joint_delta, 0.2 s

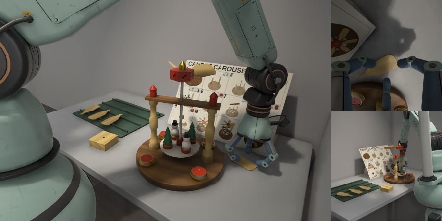R joints 37 47 94 9 34 124, 409 -327 21, 0 0 -100, -97 -22 0, 50, tips 0 -33 134, 29 16 134, -29 16 134. Torso joints 279. Base. Camera -150 -400 399, 77 50 -40, 55 -84 1

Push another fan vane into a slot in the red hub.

R499518495503487493501t500500501i500500500m500500500 B500500500
